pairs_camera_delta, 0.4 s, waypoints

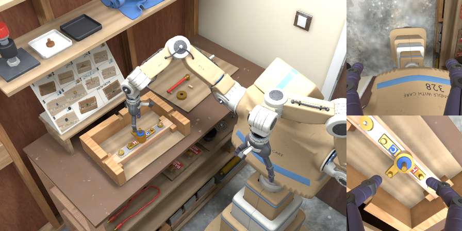R -165 33 1702, 4 67 74, -10 74 -67, 70, tips 0 -43 146, 0 43 147. L 272 169 1255, 4 68 74, -68 -52 52, 126, tips 0 75 146, 0 -74 147. Base. Camera 1446, -4 -67 -74

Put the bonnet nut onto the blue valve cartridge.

R: position x=-2 y=+1 z=+0 rotation rx=+0.0 ry=+0.0 rz=-0.1 grip=+1 thumb thumb_x=+0 thumb_y=+0 thumb_z=+0 index index_x=+0 index_y=+0 index_z=+0 | L: position x=-2 y=+1 z=+0 rotation rx=+0.1 ry=+0.1 rz=-0.1 | base forward=+66 left=+18 turn_left=-5.5
